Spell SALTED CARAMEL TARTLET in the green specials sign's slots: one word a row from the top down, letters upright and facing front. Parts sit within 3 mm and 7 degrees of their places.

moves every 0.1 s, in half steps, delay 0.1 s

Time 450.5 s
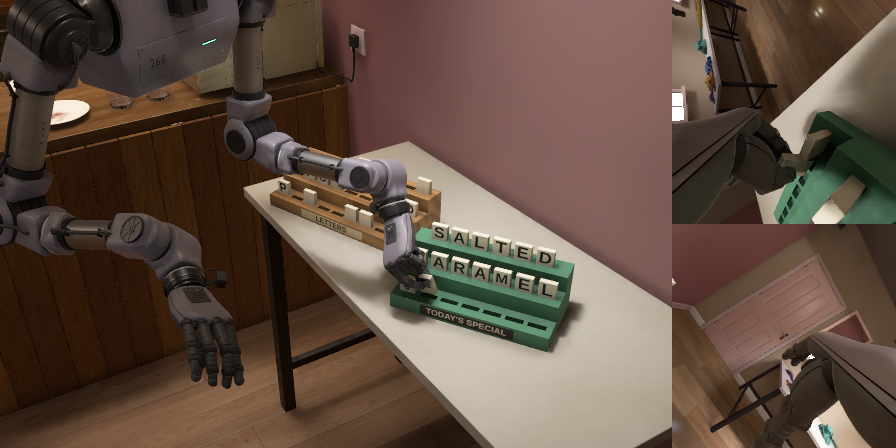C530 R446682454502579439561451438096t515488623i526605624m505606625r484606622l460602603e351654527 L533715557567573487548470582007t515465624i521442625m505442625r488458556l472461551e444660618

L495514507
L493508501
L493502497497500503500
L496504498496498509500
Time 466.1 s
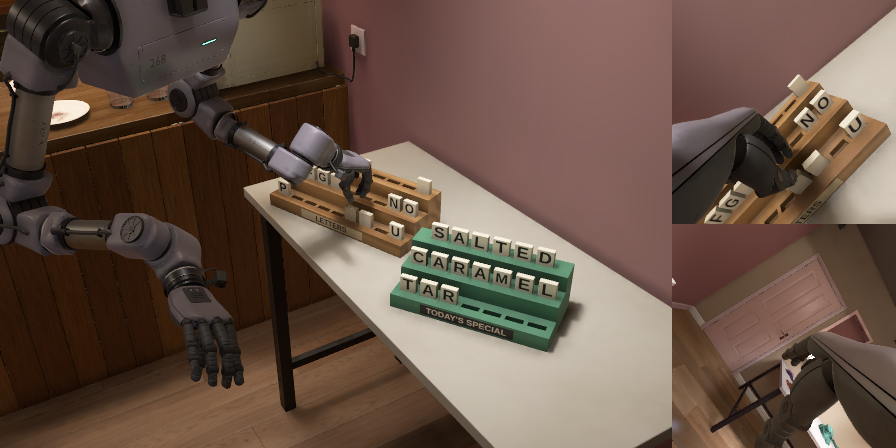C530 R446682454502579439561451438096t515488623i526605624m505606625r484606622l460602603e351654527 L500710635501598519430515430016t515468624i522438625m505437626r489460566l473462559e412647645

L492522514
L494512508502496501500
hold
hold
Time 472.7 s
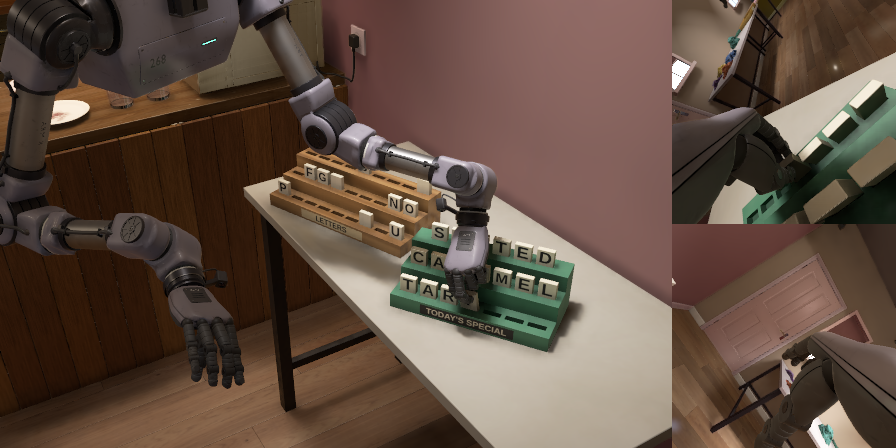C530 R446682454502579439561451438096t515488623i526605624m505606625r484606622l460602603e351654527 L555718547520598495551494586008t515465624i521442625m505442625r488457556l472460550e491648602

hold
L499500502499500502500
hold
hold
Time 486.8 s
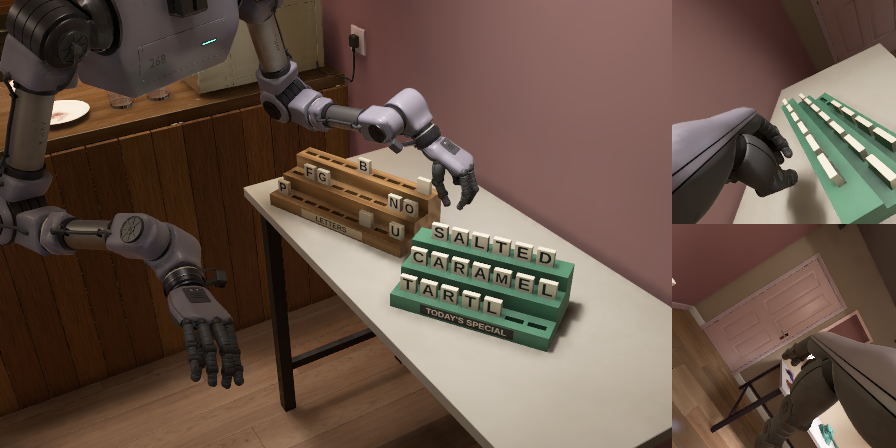C530 R445682454502579439561451438096t515488623i526605624m505606625r484606622l460602603e351654527 L552691599507600498406507533016t515469625i522438625m505438625r489460566l473462559e459653655

L474502606509402510500
L475502609511400509500
L476502607513402506500
L478502602515406504500
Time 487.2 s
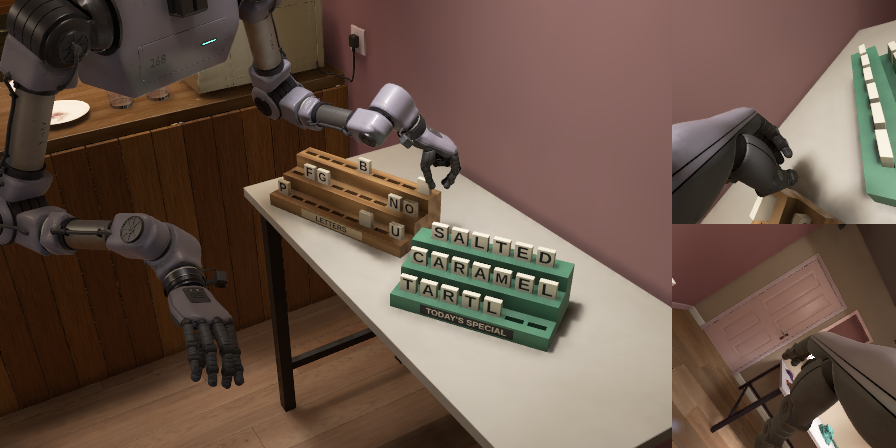C530 R445682454502579439561451438096t515488623i526605624m505606625r484606622l460602603e351654527 L546692621499600506406501466016t515469625i522438625m505438625r489460566l473462559e457652657

L482510584514420504500
L487518566512436503500
L489522545510454502500
L494520530508472501500
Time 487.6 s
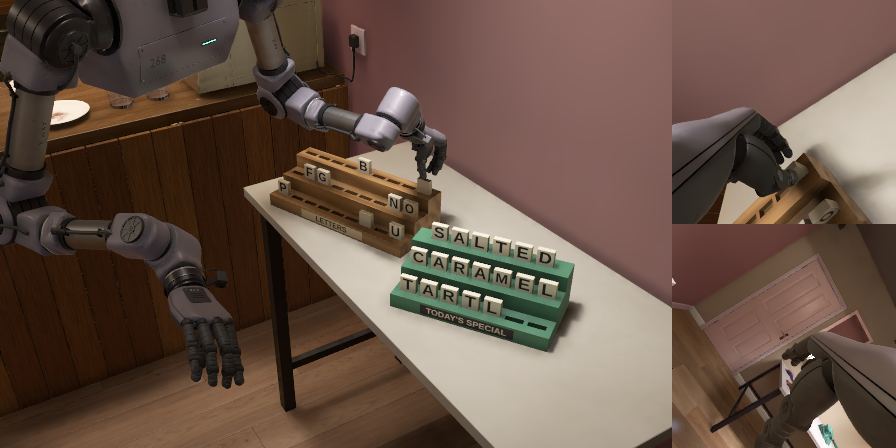C530 R445682454502579439561451438096t515488623i526605624m505606625r484606622l460602603e351654527 L543694635494599511431504427016t515469625i522438625m505438625r489460566l473462559e460652657

L497516518504486500500
L497510512
hold
L500502500
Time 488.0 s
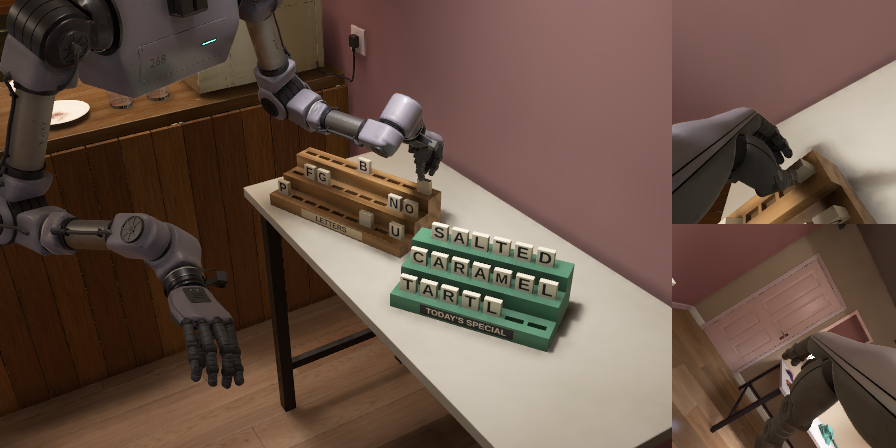C530 R445683454502579439561451438096t515488623i526605624m505606625r484606622l460602603e351654527 L542697638493599513436505423016t515469625i522438625m505438625r489460566l473462559e460652657

hold
hold
L500512500
L499524497
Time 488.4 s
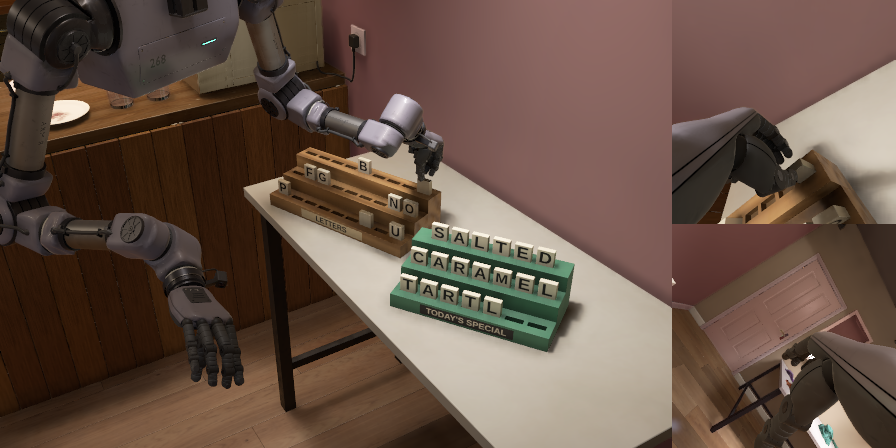C530 R446682454502579439561451438096t515488623i526605624m505606625r484606622l460602603e351654527 L542697638493599513436505423016t515469625i522438625m505438625r489460566l473462559e460652656

L499528497
L501524498
L500514500
hold
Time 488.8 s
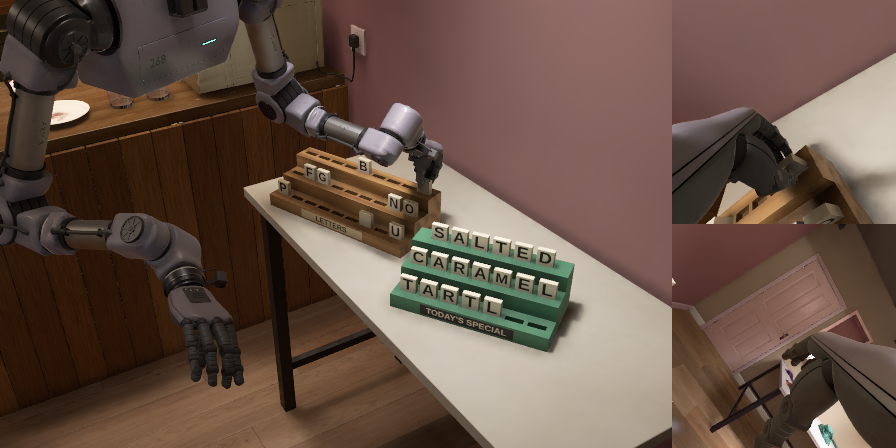C530 R446682454502579439561451438096t515488623i526605624m505606625r484606622l460602603e351654527 L542702637493599513436505423016t515469625i522438625m505438625r489460566l473462559e459654654

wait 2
Lt500495500i500503500m500504500
Lt500494500i500504500m500505500
Lt500494500i500505500m500505500
Lt500499500i500505500m500501500
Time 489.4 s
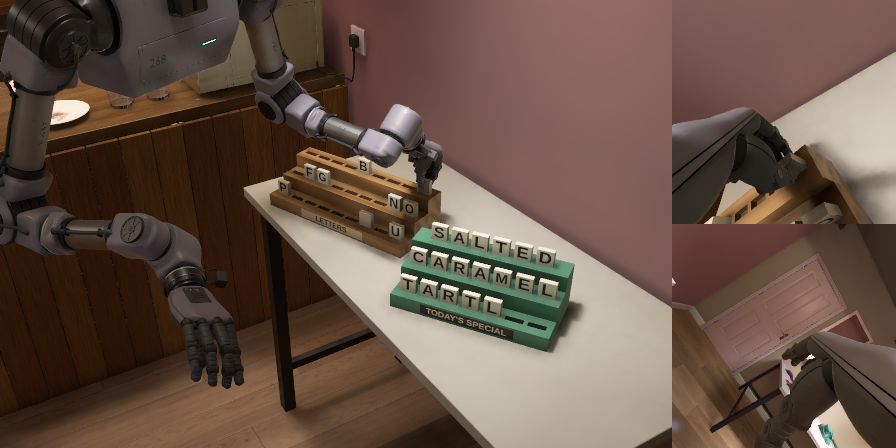C530 R446682454502579439561451438096t515488623i526605624m505606625r484606622l460602603e351654527 L542702637493599513436505423010t515466625i522440625m505441626r489460566l473462559e459654654

Lt500495499i500501500m500502499
Lt501490497i500502499m500504498r500499499l500500499
Lt501487495i500503498m500505497r500500497l500500497
Lt501488496i500505498m500506497r500500497
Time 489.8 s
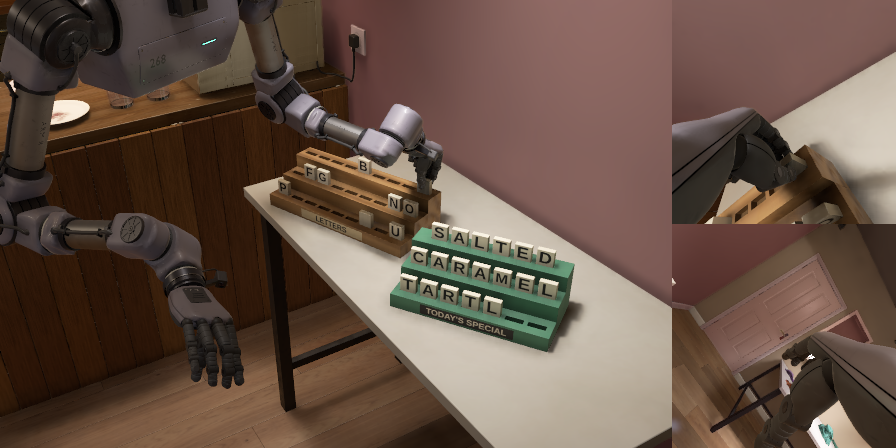C530 R445682454502579439561451438096t515488623i526605624m505606625r484606622l460602603e351654527 L542702637493599513436505423008t515464625i521441626m505442626r489460565l473462559e459654654

L500494500r500500497l500500498
L500482500r500500497l500500498
L501466498500502500500r500500497l500500498
L505450493500508500500
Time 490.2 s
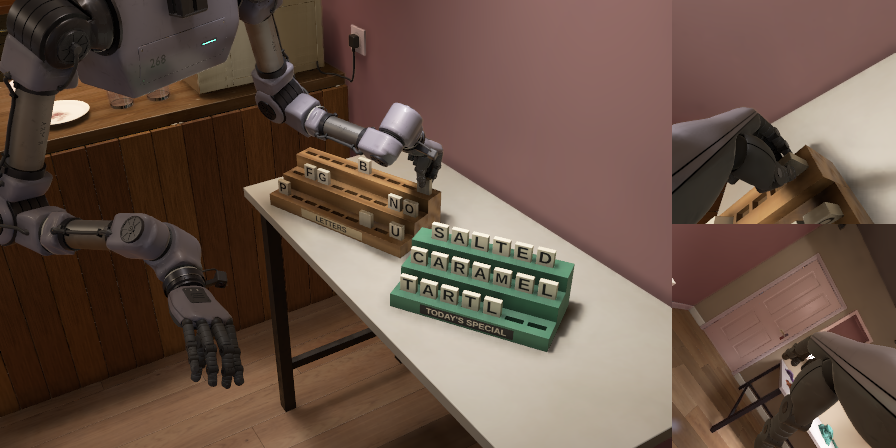C530 R445682454502579439561451438096t515488623i526605624m505606625r484606622l460602603e351654527 L542700637493599513436505423007t515464624i521441625m505442625r489460561l473462555e459653655

L509438484500520500500r500499497l500499498
L513436475500534500500
L519440460500554500500
L528452445501572498500r500499498l500499498
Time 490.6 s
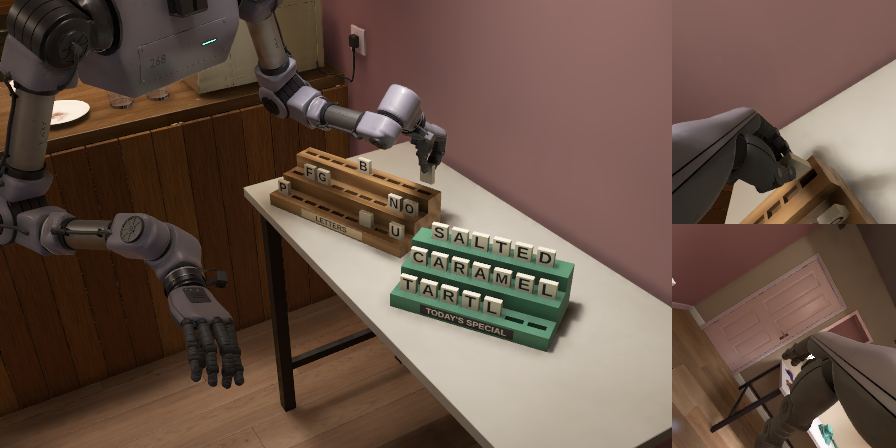C530 R446682454502579439561451438096t515488623i526605624m505606625r484606622l460602603e351654527 L544688633496599514423505436007t515464624i521441625m505442625r488459557l473461553e461651659

L530468439501578498500
L525486447503570499500
L520496458503556499500
L514500471501538498500
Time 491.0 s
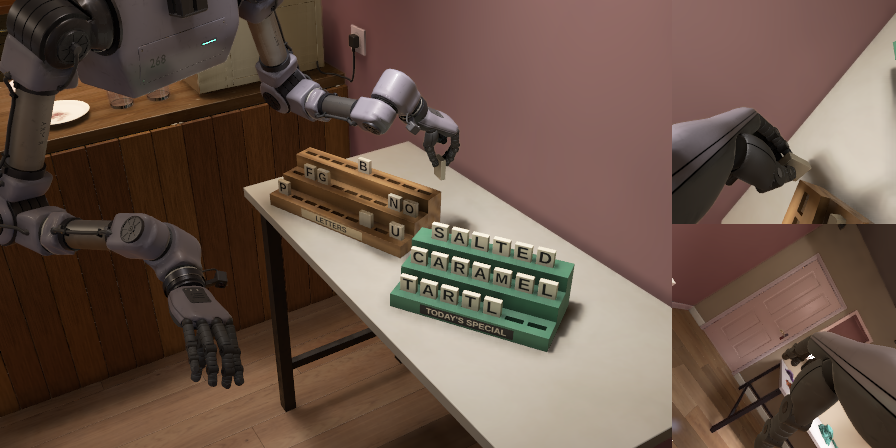C530 R446682454502579439561451438096t515488623i526605624m505606625r484606622l460602603e351654527 L550682622504599516402507482007t515464624i521441625m505442625r488458556l472460551e461650662

L509502484500520500500
L502502494500508500500
hold
L498500499498500499500
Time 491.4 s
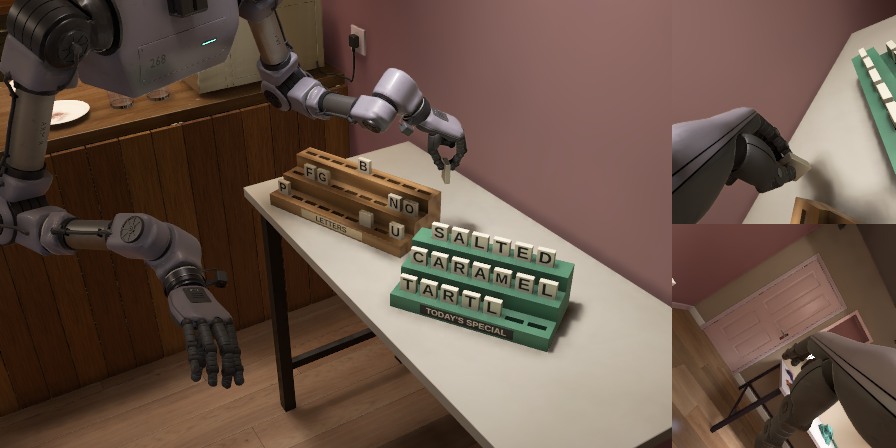C530 R446682454502579439561451438096t515488623i526605624m505606625r484606622l460602603e351654527 L552682620506599516400507495007t515464624i521441625m505442625r488458556l472460551e461649662

L500500500
hold
B500501495
B501504483
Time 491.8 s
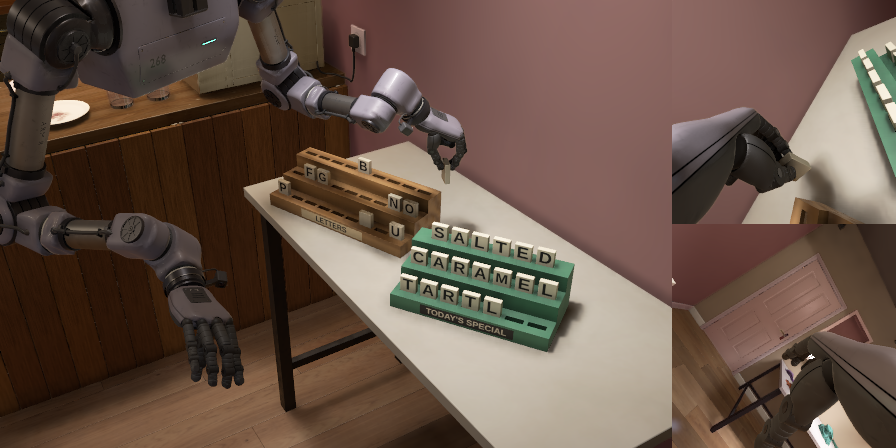C530 R445682454502579439561451438096t515488623i526605624m505606625r484606622l460602603e351654528 L552682619506599515400507495007t515464624i521441625m505442625r488458556l472460551e462649663

B502509465
B503513448
B503516436
B504517432
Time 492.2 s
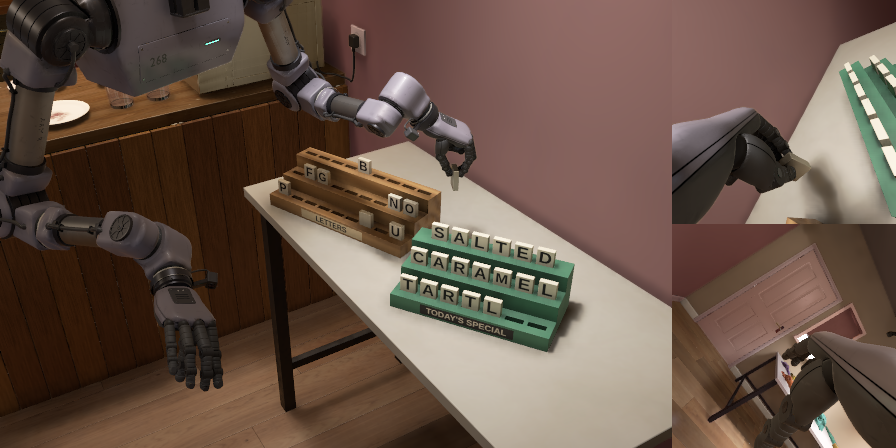C530 R434682453495579439554451432096t515488623i526605624m505606625r484606622l460602603e348654539 L558682606508599515400507505007t515464624i521441625m505442625r488458556l472460551e475649658

B504516434
B503514443
B502510458
B501506476
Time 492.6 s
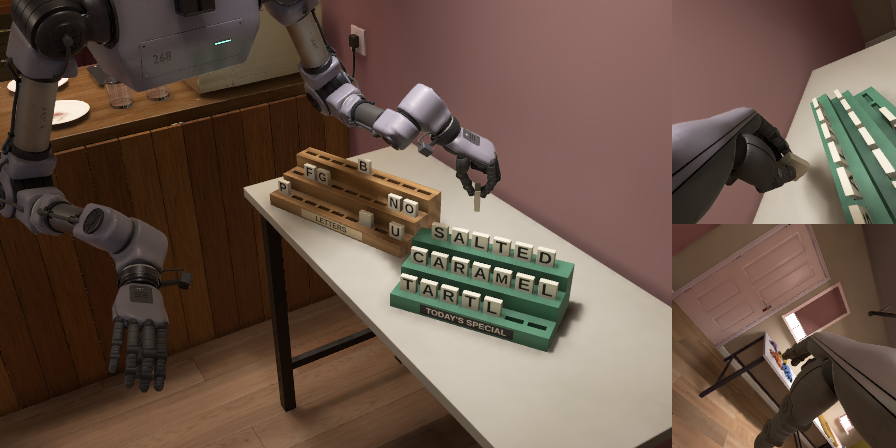C530 R416682455485579441541451423096t515488623i526605624m505606625r484606622l460602603e346654553 L565682584510599513403507523007t515464624i521441625m505442625r488458556l472460551e492649650

hold
hold
hold
hold
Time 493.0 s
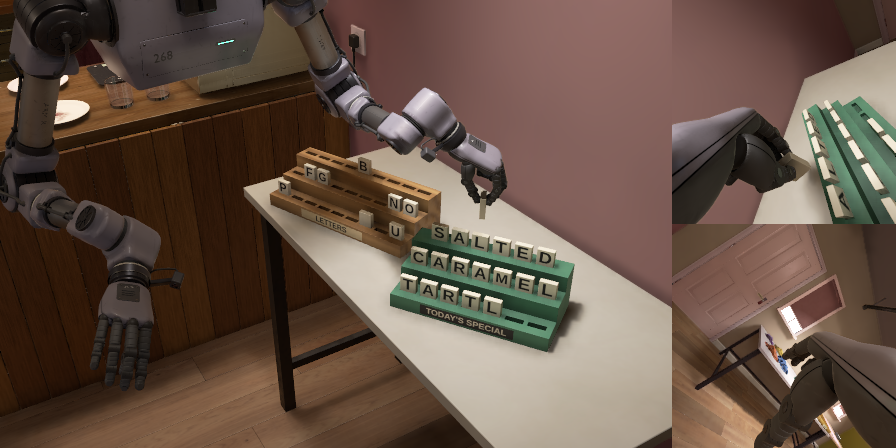C530 R413682456483579441539451422096t515488623i526605624m505606625r484606622l460602603e347654555 L565682580511599513404507526007t515464624i521441625m505442625r488458556l472460551e493649649

hold
L501500494500506500500
L501500487503516499500
L505500474503532499500
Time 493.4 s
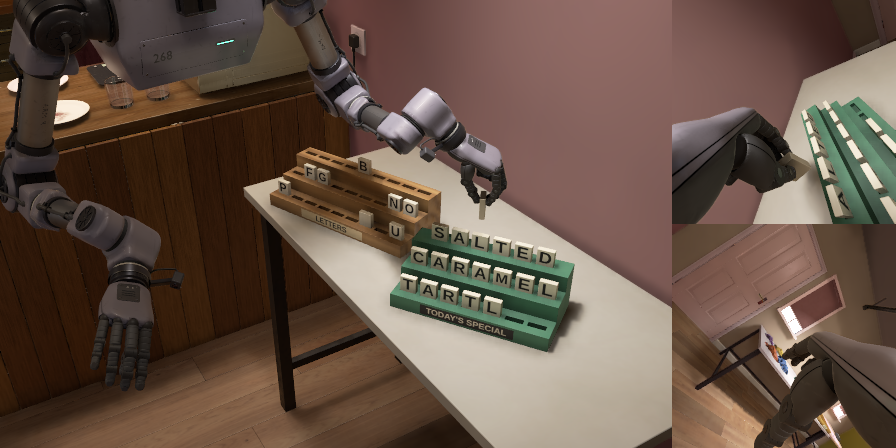C530 R413682456483579441539451422096t515488623i526605624m505606625r484606622l460602603e347654555 L566682579511599513405507530007t515464624i521441625m505442625r488458556l472460551e493649649

L506500461505546498500
L509500447508564497500
L510500437511576496500
L511500433512582497500
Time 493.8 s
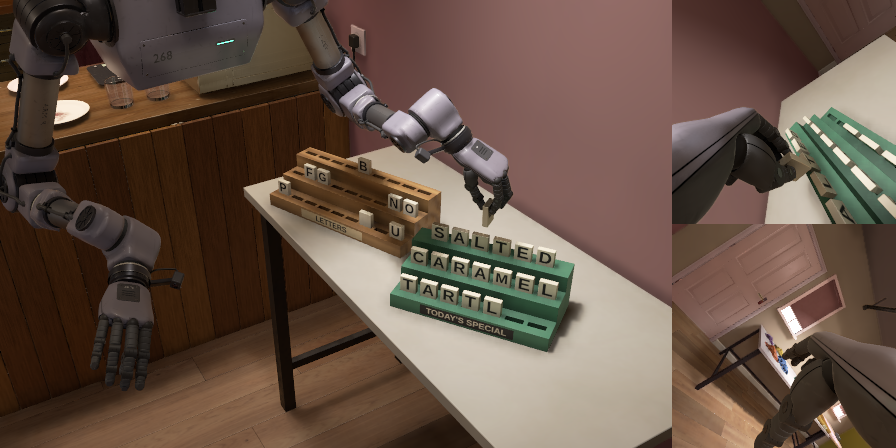C530 R413682456483579441539451422096t515488623i526605624m505606625r484606622l460602603e347654555 L567682569519598512426506567007t515464624i521441625m505442625r488458556l472460551e497648648

L512504427517586496500
L513518425519588495500t502490497i500506498r500499500l500499499
L510536426519586495500
L511556429524586495500
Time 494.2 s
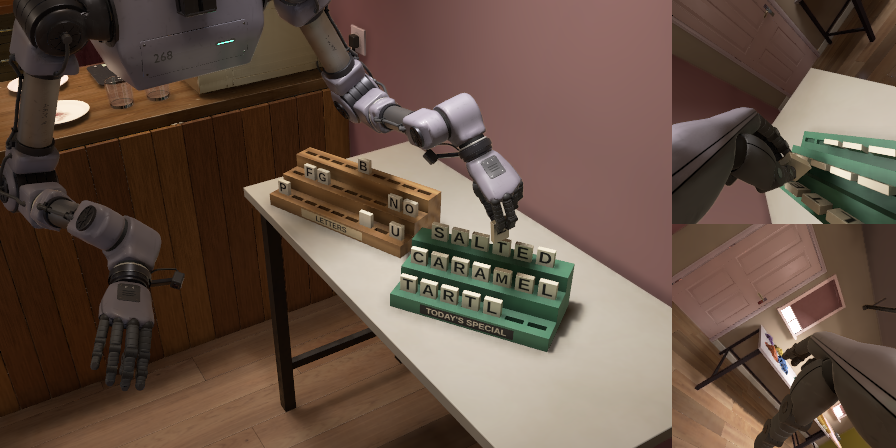C530 R413682456483579441539451422096t515488623i526605624m505606625r484606622l460602603e347654555 L570686554529595511477496597007t516464625i521441625m505442625r488457556l472459551e504650636

L511570429525582493500
L509582432525578493500
L508586440524570495500
L506576455519554495500
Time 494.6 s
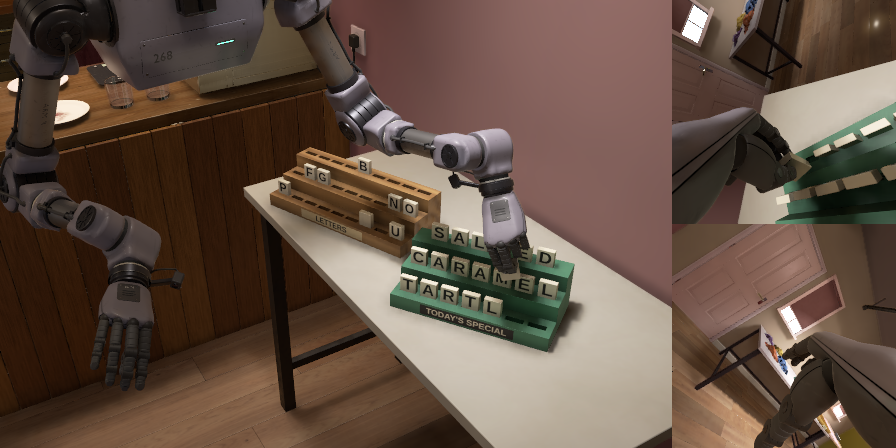C530 R413682455483579441539451422096t515488623i526605624m505606625r484606622l460602603e347654555 L573702541538592509530479593007t516464625i521441625m505442625r488457556l472459550e506653613

L503564467515540496500
L502550481510524498500
L502536490507514499500
L502522494
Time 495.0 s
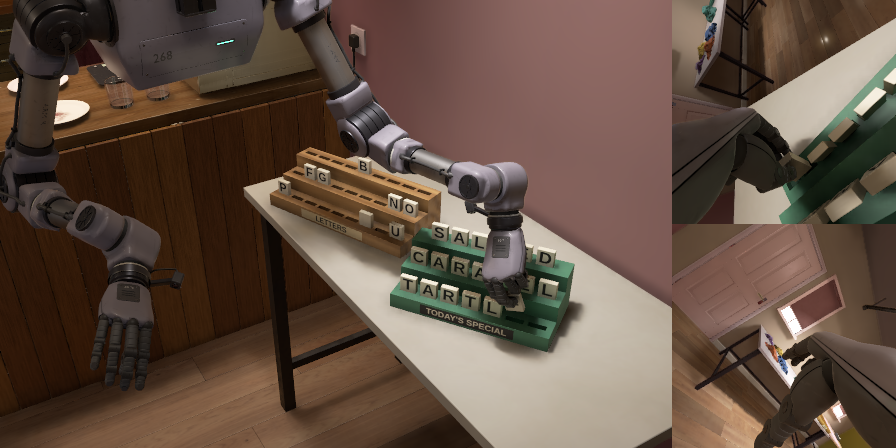C530 R413682456483579441539451422096t515488623i526605624m505606625r484606622l460602603e347654555 L573713536541591508548471583007t516464625i521441625m505442625r488457556l472459550e507652601

L502512496
Lt500490497m500504498
hold
hold
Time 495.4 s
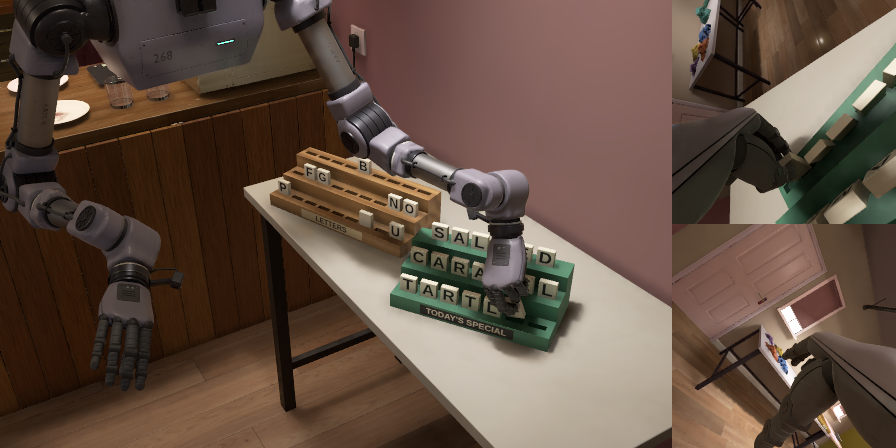C530 R413682456483579441539451422096t515488623i526605624m505606625r484606622l460602603e347654555 L574715535541591508549470582007t515464625i521441625m505442625r488457556l472459550e507651599

L499508502499506502500
L501514503498512506500
L499512502
L496504498
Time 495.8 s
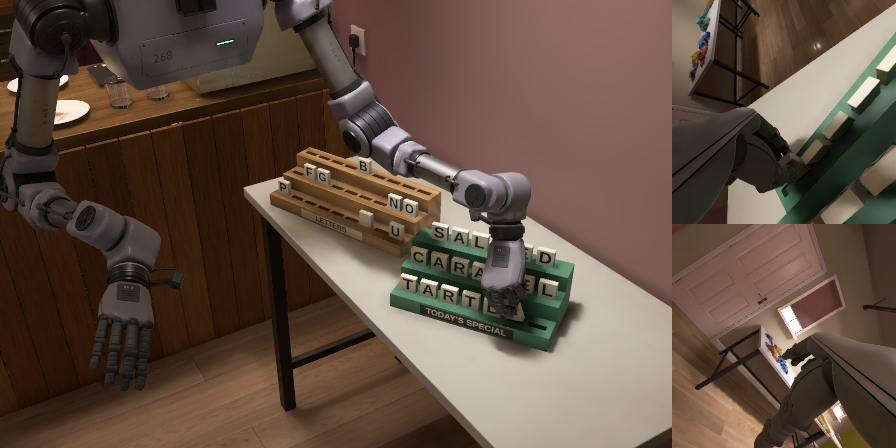C530 R413682456483579441539451422096t515488623i526605624m505606625r484606622l460602603e347654555 L574716535540592505553472580007t515464625i521441625m505442625r488457556l472459550e508651599

L492504499498500504500
L497504501497498507500
L508506506492496518500
L517510507488496528500
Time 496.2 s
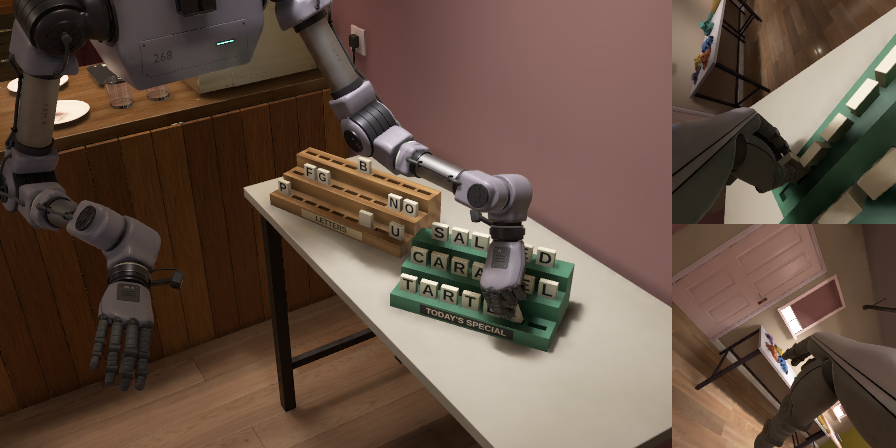C530 R413682456483579441539451422096t515488623i526605624m505606625r484606622l460602603e347654555 L573718535534594503554478581007t515464625i521441625m505442625r488457556l472459550e511650600

L522512509488496532500
L520512509490496533500
L513508506493498521500
L504502500497500507500
